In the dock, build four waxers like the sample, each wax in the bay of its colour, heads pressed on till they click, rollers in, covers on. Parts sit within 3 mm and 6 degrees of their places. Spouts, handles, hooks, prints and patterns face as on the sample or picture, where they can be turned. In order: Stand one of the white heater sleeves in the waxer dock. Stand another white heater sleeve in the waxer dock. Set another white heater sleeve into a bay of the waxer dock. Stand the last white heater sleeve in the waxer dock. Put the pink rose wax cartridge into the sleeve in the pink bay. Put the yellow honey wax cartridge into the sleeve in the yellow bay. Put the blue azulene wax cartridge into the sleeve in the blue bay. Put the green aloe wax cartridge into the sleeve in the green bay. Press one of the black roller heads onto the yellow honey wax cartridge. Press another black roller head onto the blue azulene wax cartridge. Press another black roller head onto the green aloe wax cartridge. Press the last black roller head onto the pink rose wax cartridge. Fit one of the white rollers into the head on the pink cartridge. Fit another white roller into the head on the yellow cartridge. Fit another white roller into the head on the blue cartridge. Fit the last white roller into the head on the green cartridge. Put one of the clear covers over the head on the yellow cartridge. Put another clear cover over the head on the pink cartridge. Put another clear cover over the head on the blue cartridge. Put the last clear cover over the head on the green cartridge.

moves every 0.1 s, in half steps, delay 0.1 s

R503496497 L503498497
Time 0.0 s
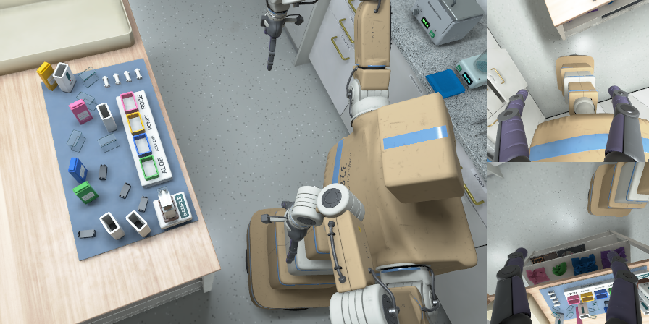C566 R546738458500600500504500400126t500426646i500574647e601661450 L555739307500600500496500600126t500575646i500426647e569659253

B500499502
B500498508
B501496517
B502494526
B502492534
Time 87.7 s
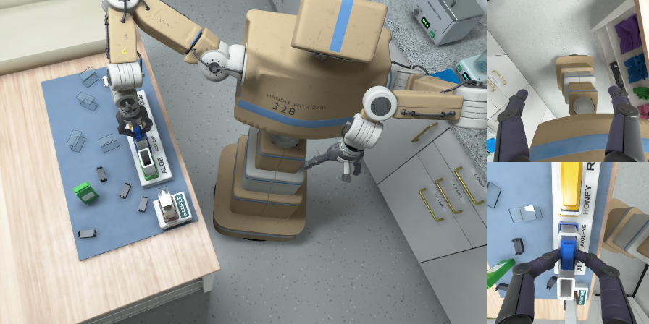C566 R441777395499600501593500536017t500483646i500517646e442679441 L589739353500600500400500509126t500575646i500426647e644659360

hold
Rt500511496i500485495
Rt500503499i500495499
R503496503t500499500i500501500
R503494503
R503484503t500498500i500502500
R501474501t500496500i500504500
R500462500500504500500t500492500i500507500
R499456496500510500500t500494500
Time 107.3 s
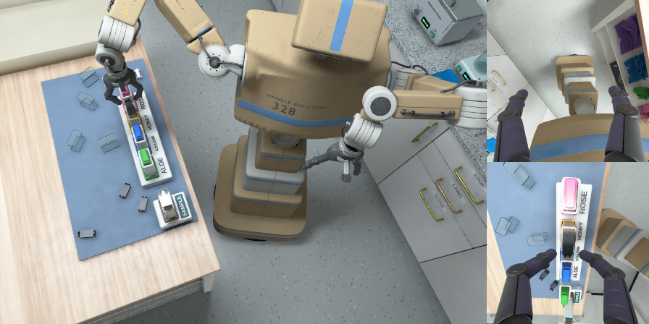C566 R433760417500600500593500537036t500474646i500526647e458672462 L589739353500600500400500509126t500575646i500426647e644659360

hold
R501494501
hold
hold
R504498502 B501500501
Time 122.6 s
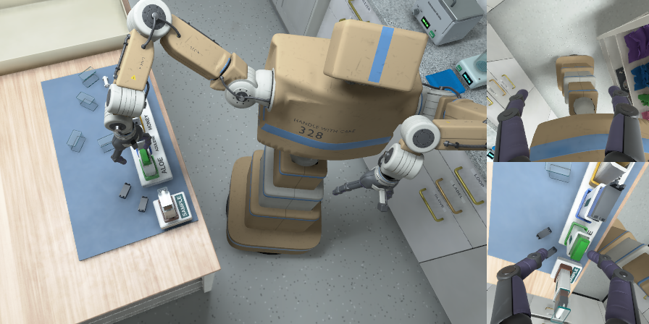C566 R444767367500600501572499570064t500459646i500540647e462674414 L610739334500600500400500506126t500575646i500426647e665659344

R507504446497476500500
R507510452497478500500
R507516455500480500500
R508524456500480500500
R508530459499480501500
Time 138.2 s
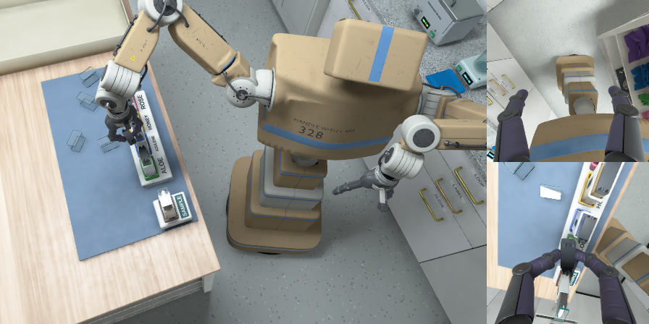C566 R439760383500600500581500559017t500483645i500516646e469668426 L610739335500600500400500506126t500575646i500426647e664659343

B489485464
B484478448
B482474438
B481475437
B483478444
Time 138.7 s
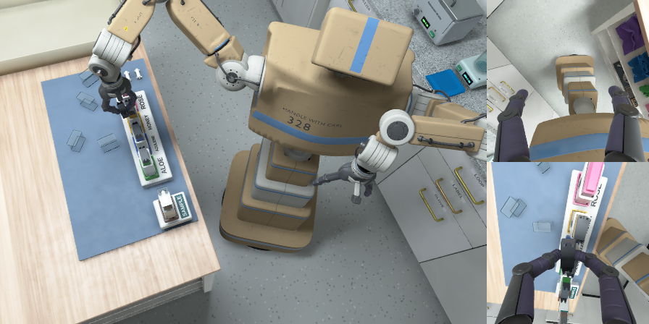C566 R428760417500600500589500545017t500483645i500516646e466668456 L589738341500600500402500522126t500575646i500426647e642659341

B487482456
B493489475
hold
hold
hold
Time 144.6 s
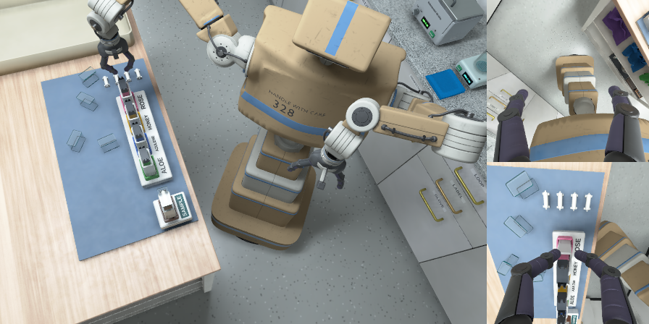C566 R421773454501600499593499537023t500480646i500519647e464675476 L577739346500600500405500532126t500575646i500426647e632659340

R490580559
R490576556
R491564549
R494556541501498501500
R496544534
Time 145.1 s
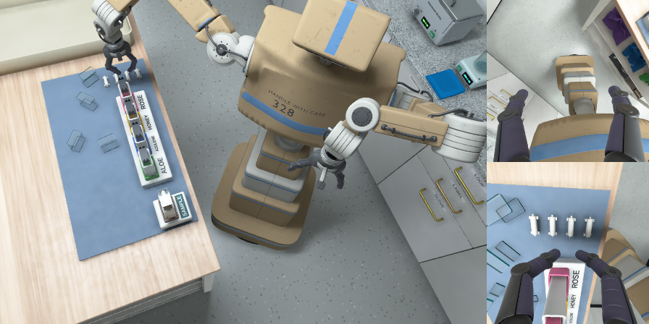C566 R418793468501600499593499537024t500480646i500520646e459686478 L577739346500600500405500532126t500575646i500426647e632659340

R498532527
R498522518500500503500
R500512511
R503506506
R503504503
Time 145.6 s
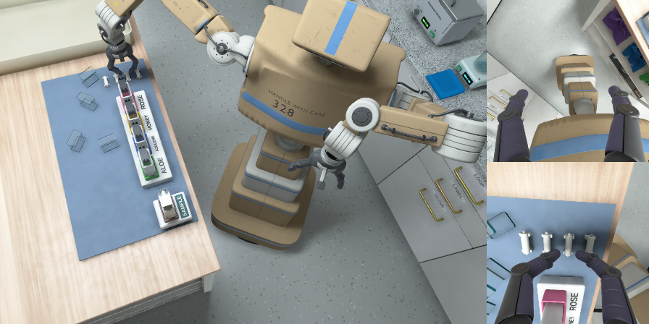C566 R417801473500600500593500537024t500480646i500520646e457690478 L577739346500600500405500532126t500575646i500426647e632659340

hold
hold
hold
R504504502
R504512502500502500500t500501500i500499500
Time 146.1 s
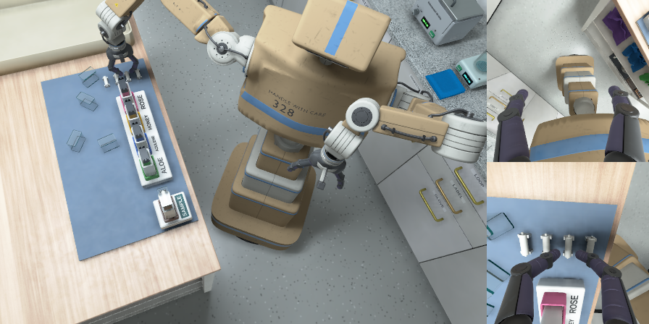C566 R417802473500600500593500537024t500480646i500520646e457690478 L577739346500600500405500532126t500575646i500426647e632659340

R501520501t500505498i500494498
R501524501500502500500t500505500i500496500
R503520500t500505500i500496500
R503510503t500503501i500497501
R501502501t500504500i500496500
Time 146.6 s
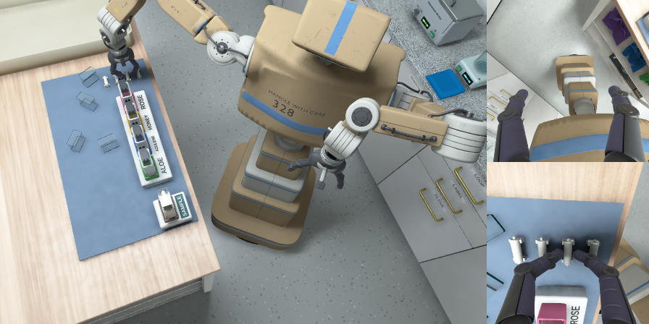C566 R417808473500600500593500536014t500485646i500515646e455694477 L577739346500600500405500532126t500575646i500426647e632659340

Rt500505500i500496500
R503498500t500501500i500499500
Rt500505498i500492497
Rt500509495i500485493
Rt500512494i500481491
R504490502
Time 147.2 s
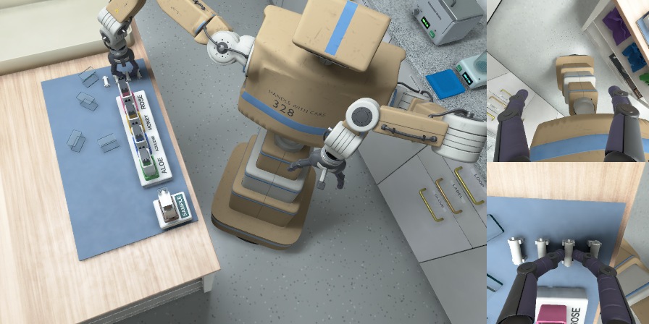C566 R417808473500600500593500536008t500488645i500513646e455694477 L577739346500600500405500532126t500575646i500426647e632659340

R504480502t500512495
R506466497
R510450490e518474510
R521438478
R535430462
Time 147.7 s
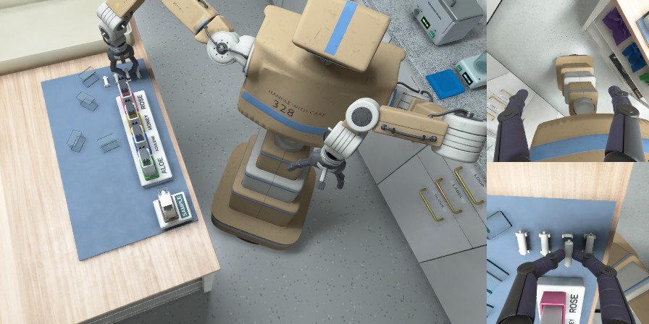C566 R419798471500600500593500536008t500489645i500513646e459688479 L577739346500600500405500532126t500575646i500426647e632659340

R547426451
R550422445
R550424445
R547430448
R540440455
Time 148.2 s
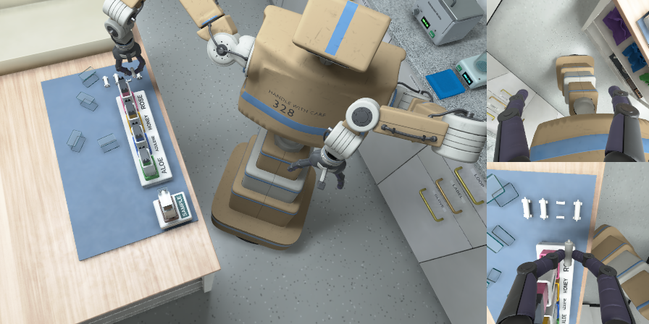C566 R431780457499600500593501536008t500489645i500513646e468674480 L577739346500600500405500532126t500575646i500426647e632659340

R534446460
R525454465
R515460467
R505464468
R495470469e489500491
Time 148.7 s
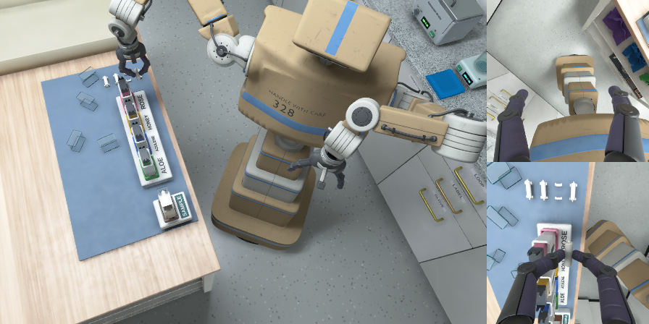C566 R436768447500600500593500536008t500489645i500513646e472668477 L577739346500600500405500532126t500575646i500426647e632659340

R485474470e479514495
R474478467e472516488
R466482472e470510476
R465488478
R471492484
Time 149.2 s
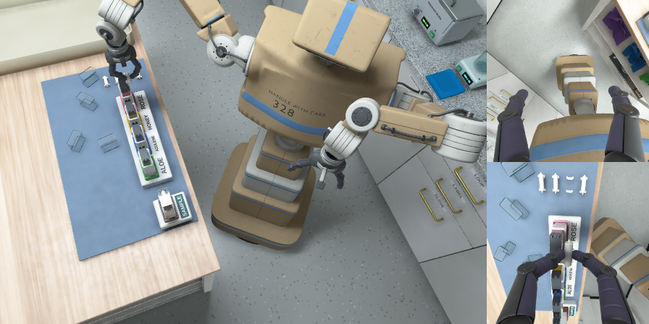C566 R428764440500600500593500536008t500489645i500513646e466670473 L577739346500600500405500532126t500575646i500426647e632659340

R480496491
R490498495
R497500500
R501502501
hold
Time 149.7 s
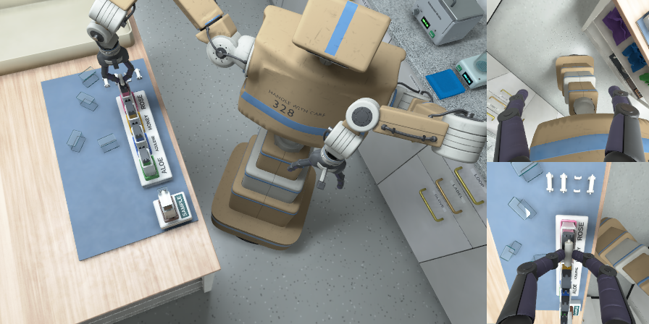C566 R425764438500600500593500536008t500489645i500513646e463671471 L577739346500600500405500532126t500575646i500426647e632659340

hold
hold
R501504501501502501500
R500510503
R500512503501502501500
R501512501501502501500
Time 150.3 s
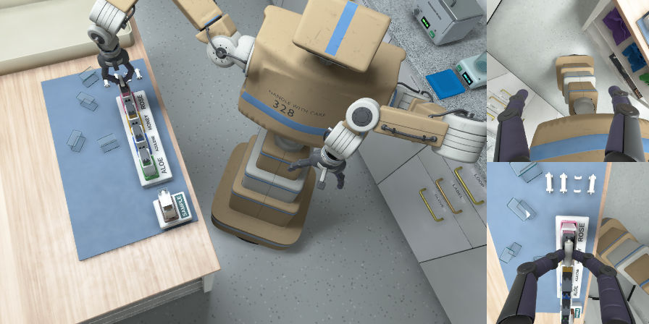C566 R424766438500600501594500535008t500489645i500513646e463672471 L577739346500600500405500532126t500575646i500426647e632659340

R503510500
R504510502
R503508503
R503504503
R503500500
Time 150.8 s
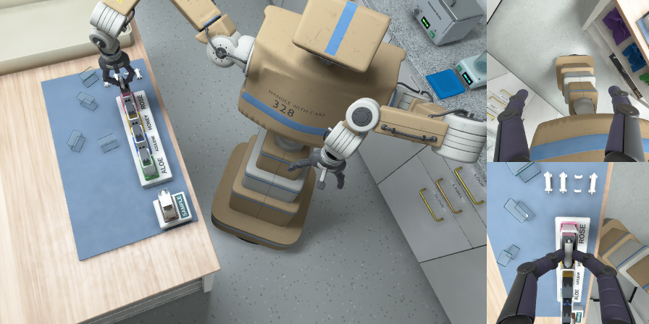C566 R424769438499600501594500535007t500489645i500512646e461674471 L577739346500600500405500532126t500575646i500426647e632659340

hold
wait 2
Rt500506498i500491497
R501496501t500499500i500499500
Rt500498500i500502500
R504494502t500500499i500501500
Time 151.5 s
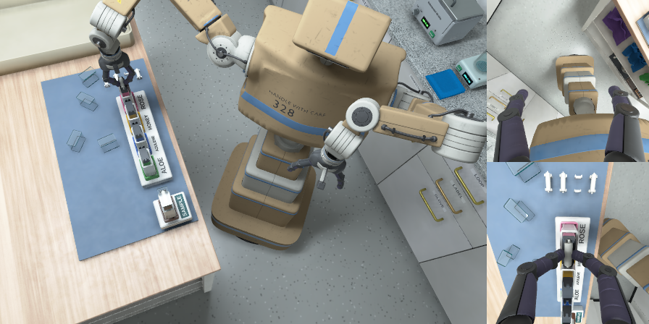C566 R424769438499600501594500535010t500487646i500513646e461674471 L577739346500600500405500532126t500575646i500426647e632659340

R504484502t500499500i500502500
R504472502t500496500i500504500
R501464504t500493500i500506500
R498460510i500504500
R492472521t500497500
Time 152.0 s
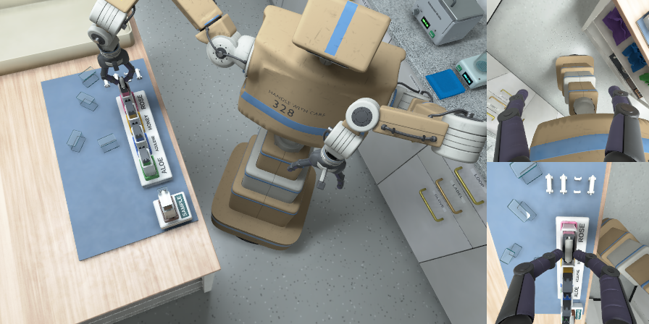C566 R424764439499600501594500535021t500481646i500518646e464670471 L577739346500600500405500532126t500575646i500426647e632659340

R486490532
R479514542
R473532550
R470550561
R467560567499498501500
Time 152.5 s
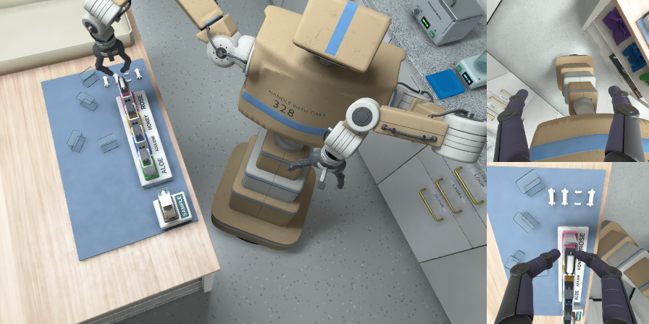C566 R419767449500600501594500535023t500480646i500519646e463673473 L577739346500600500405500532126t500575646i500426647e632659340

R468564565
R471564560
R476562550
R479560542500500500500
R482562536
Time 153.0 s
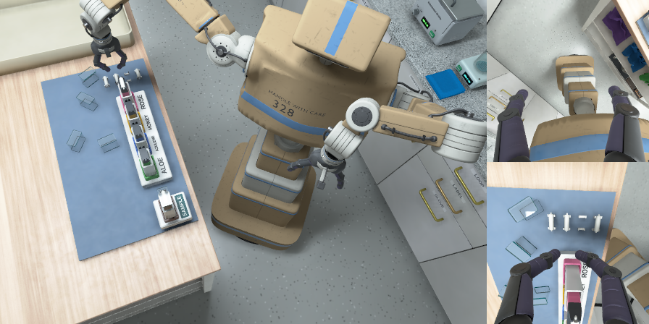C566 R411784464500600500593500535023t500480646i500519646e456684474 L577739346500600500405500532126t500575646i500426647e632659340

R488560528
R494554520
R498546513
R500532506
R501518504
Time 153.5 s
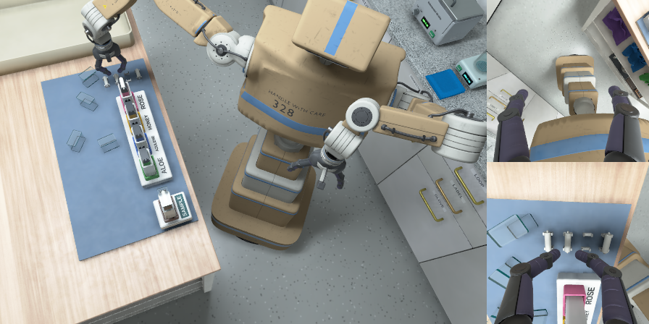C566 R408799469501600500593499536023t500480646i500519646e452693473 L577739346500600500405500532126t500575646i500426647e633659340

R501508501
R501504501
R503502500
hold
hold
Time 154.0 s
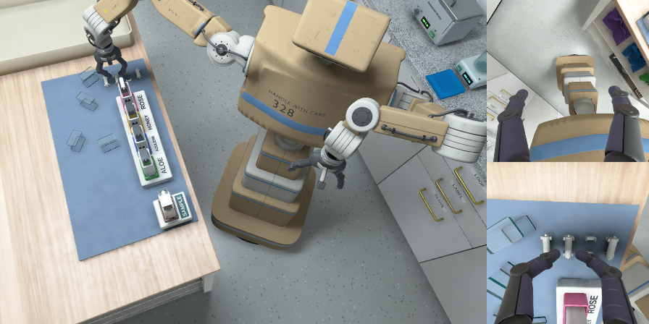C566 R407802470500600500593500536023t500480646i500519646e451694472 L577739346500600500405500532126t500575646i500426647e632659340

hold
R503502503
R503512503i500501500
R504520502t500503499i500496499
R504524502t500504500i500497500
R504518502i500497501
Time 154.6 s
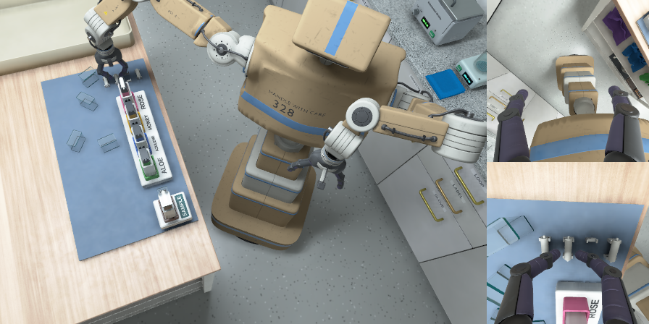C566 R408805470500600500594500535021t500481645i500518646e450697472 L577739346500600500405500532126t500575646i500426647e632659340

R503510500t500503501i500498501
R501502501t500504501i500496501
Rt500504500i500495500
Rt500505500i500495500
Rt500501500i500499500
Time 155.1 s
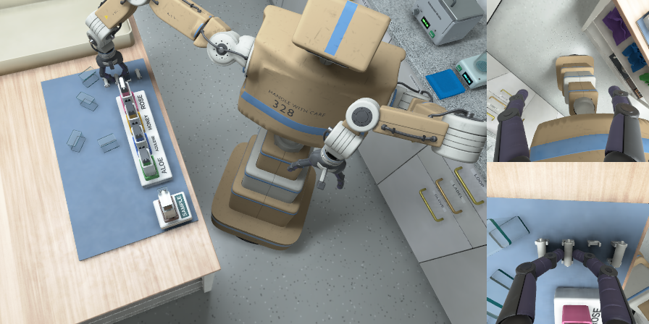C566 R408808470500600500593500535011t500487646i500514647e450698471 L577739346500600500405500532126t500575646i500426647e632659340

R503496500t500505498i500492497
R503486500t500510495i500485493
R503472500t500513493i500480490
R504446502i500481491
R504428502
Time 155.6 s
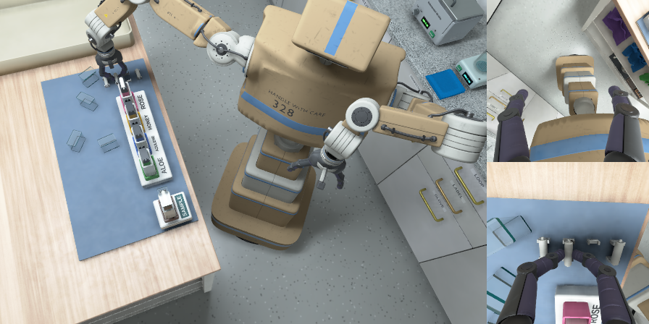C566 R408804470500600500593500535008t500488645i500512646e451694472 L577739346500600500405500532126t500575646i500426647e632659340

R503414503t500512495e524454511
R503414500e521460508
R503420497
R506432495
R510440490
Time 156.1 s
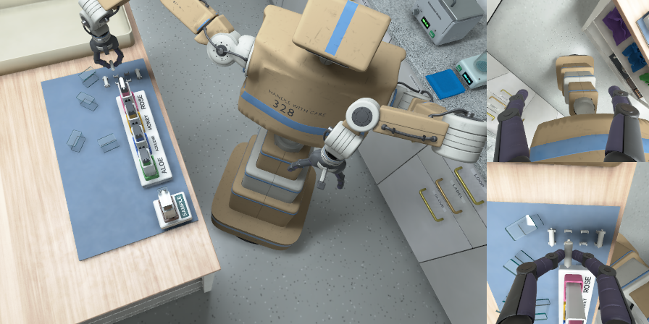C566 R408784469500600500593500535008t500488645i500512646e457683474 L577739346500600500405500532126t500575646i500426647e632659340

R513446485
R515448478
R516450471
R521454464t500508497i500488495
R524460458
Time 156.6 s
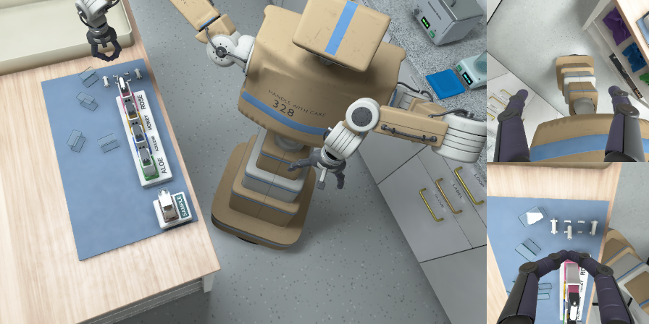C566 R411771463500600500593500536000t500493643i500505643e462674473 L577739346500600500405500532126t500575646i500426647e632659340

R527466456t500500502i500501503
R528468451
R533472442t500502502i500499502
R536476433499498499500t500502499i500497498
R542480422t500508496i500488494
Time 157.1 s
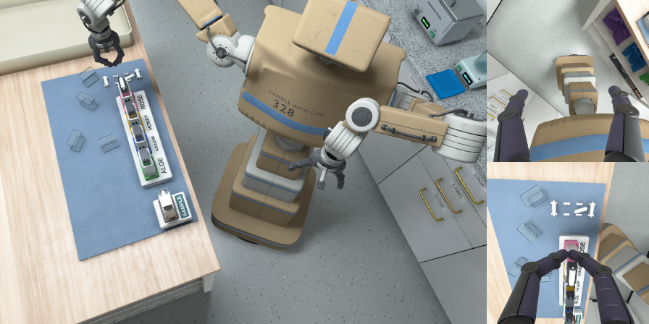C566 R417763449500600500593500536000t500493647i500507647e464670471 L577739346500600500405500532126t500575646i500426647e632659340

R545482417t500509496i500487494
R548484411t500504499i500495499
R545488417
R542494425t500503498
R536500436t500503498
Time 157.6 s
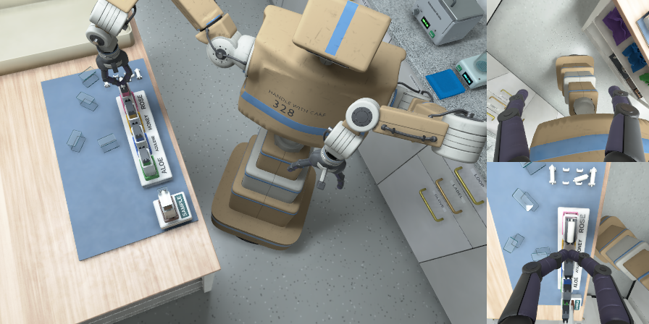C566 R428759427500600501593500536000t500494646i500507647e461669466 L577739346500600500405500532126t500575646i500426647e632659340

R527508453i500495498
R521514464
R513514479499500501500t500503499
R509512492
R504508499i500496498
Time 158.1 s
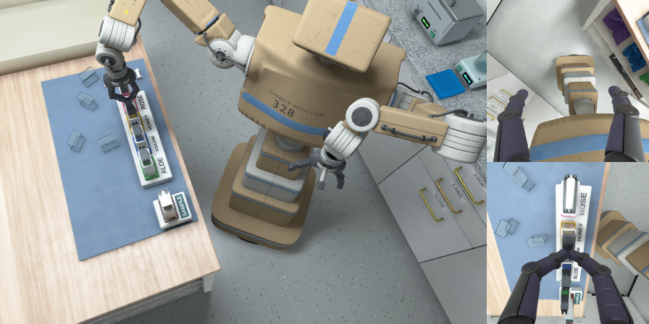C566 R433763417500600500593500536000t500493646i500506647e457671462 L577739346500600500405500532126t500575646i500426647e632659340

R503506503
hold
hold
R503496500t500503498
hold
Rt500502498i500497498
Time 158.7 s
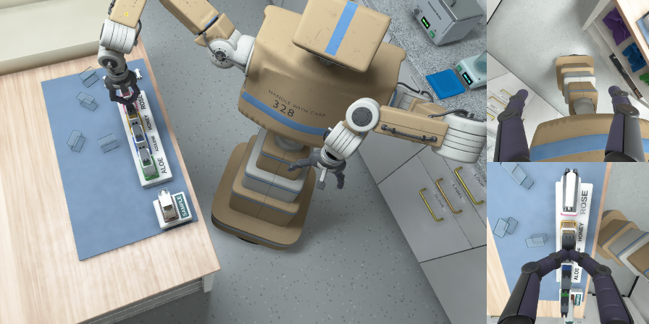C566 R433764417500600500593500536000t500493646i500506646e457671462 L577739346500600500405500532126t500575646i500426647e632659340

R506488503500504500500t500496500i500503500
R508476503500510500500t500484501i500516501
R518470508500518500500t500479501i500524501
R529470514500522500500t500481500
R542478518500526500500
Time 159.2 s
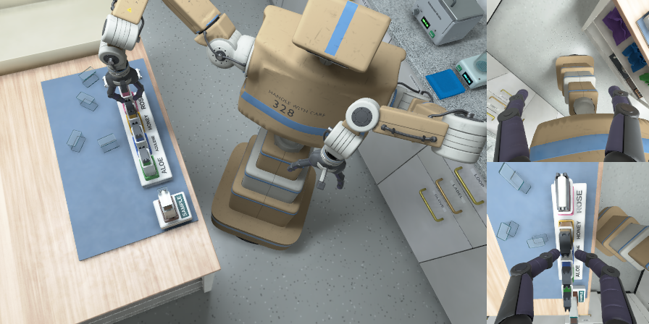C566 R435760418500600500596500527031t500476646i500522647e459670463 L577739346500600500405500532126t500575646i500426647e632659340

R547488521500526500500t500496500
R543498525500524500500
R532504528500522500500
R520512533500522497500t500501500i500499500
R511520541500526497500
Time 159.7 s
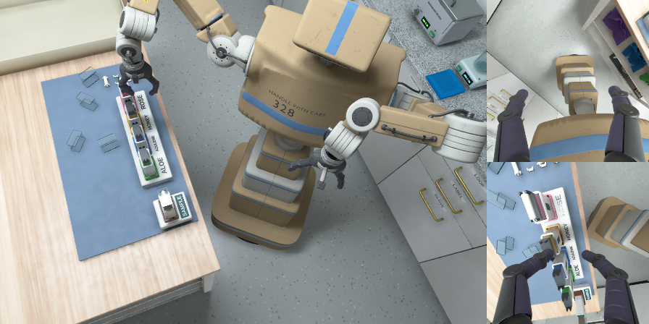C566 R445760424500600500600500504045t500469646i500530647e465669472 L577739346500600500405500532126t500575646i500426647e632659340

R498530551500532500500
R485538560501538501500
R474544568500544500500
R465550574500550500500
R461554578501552501500
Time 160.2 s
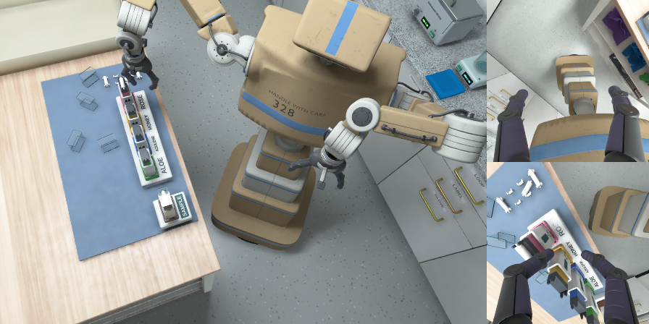C566 R440771440501600499595499467044t500470646i500530647e468675480 L577739346500600500405500532126t500575646i500426647e632659340

R459556579501554501500
R459558582501556501500
R459556579501554501500
R461556578501554501500
R462556574501552501500
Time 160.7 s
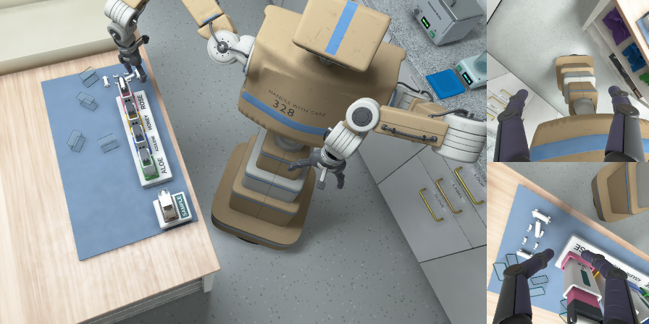C566 R429787461501600499568499426043t500470646i500529647e467683485 L577739346500600500405500532126t500575646i500426647e632659340

R470550558501544501500
R474546549501540501500
R485540533501530501500
R491534522501524501500
R495524513500516503500
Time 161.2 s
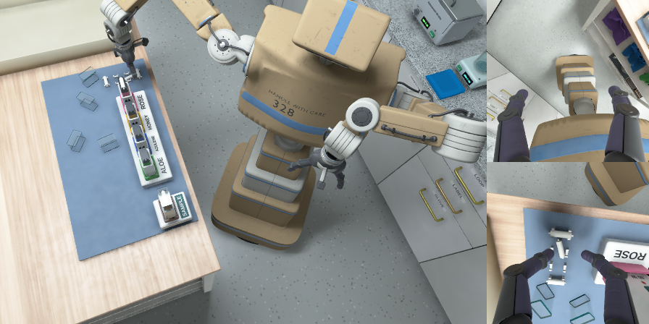C566 R423800473501600500540500408043t500470646i500529647e463692485 L577739346500600500405500532126t500575646i500426647e632659340

R500514506500510503500
R501508501
R501504501
R501502501500500500500
hold
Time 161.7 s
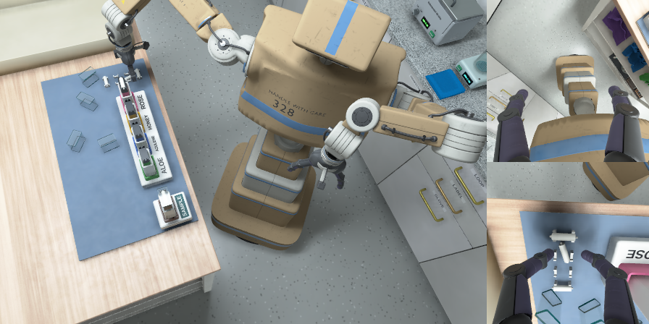C566 R423803473500600500536500407043t500470646i500529647e462694486 L577739346500600500405500532126t500575646i500426647e632659340

hold
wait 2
R503504500
R504514502
R503522503
R501524501
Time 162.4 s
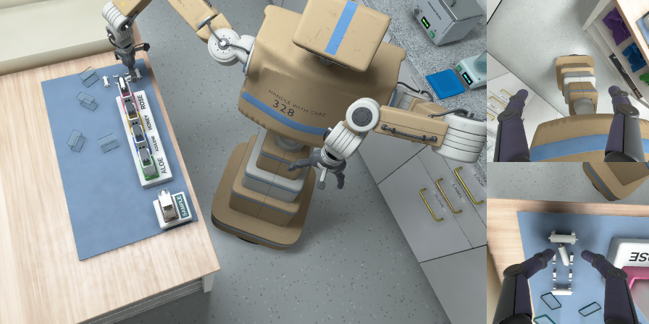C566 R423805473500600500536500407043t500470646i500529647e461695485 L577739346500600500405500532126t500575646i500426647e632659340

R501520501
R503512500
R504504502
hold
R503498503
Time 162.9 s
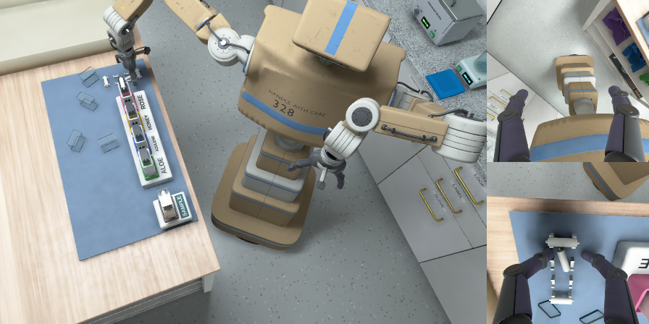C566 R423809473500600500536500407043t500470646i500529647e460698484 L577739346500600500405500532126t500575646i500426647e632659340

Rt500505500i500495500
hold
Rt500505500
Rt500505500i500494500
Rt500505500i500494500
Rt500505500
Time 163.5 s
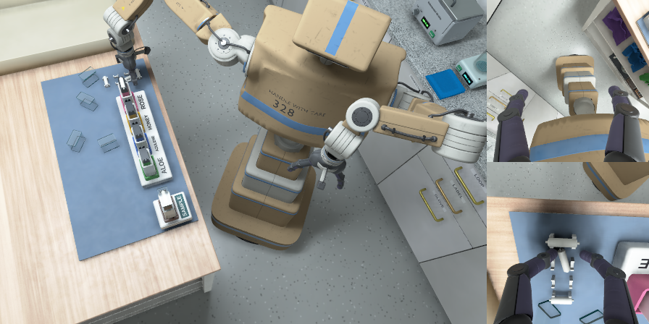C566 R423809473500600500536500407033t500477646i500527647e460698484 L577739346500600500405500532126t500575646i500426647e632659340

Rt500505500i500493499
Rt500505500i500493499
Rt500505500
Rt500505500i500495500
Rt500506500i500495500
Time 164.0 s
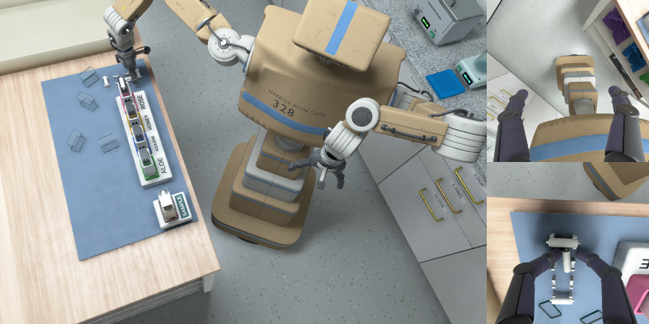C566 R423809474500600500536500407019t500484646i500519646e460698484 L577739346500600500405500532126t500575646i500426647e632659340

Rt500506499i500495500
Rt500506499i500495500
Rt500506500i500495500
Rt500503499i500496499
Rt500508496i500489495
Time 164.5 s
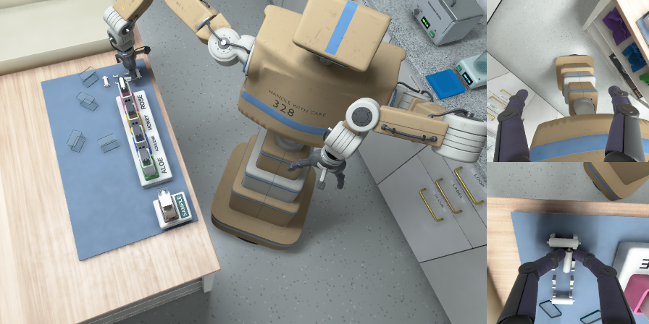C566 R423809474500600500536500407009t500489647i500514647e460698484 L577739346500600500405500532126t500575646i500426647e632659340

Rt500512493i500482491
Rt500513493i500482491
Rt500514494i500482492
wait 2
R503486500t500513494
R503472500500498500500
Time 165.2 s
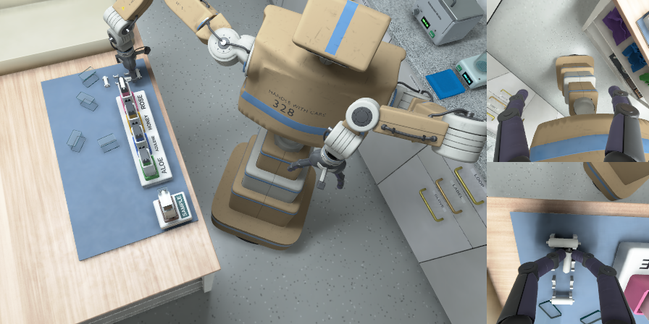C566 R423809474500600500536500407007t500489646i500512646e460698485 L577739346500600500405500532126t500575646i500426647e632659340

R503448500500488500500
R503426500500474500500e521458505
R504410502500462500500e524448502
R503406500500454500500e524444497
R503414500499454499500
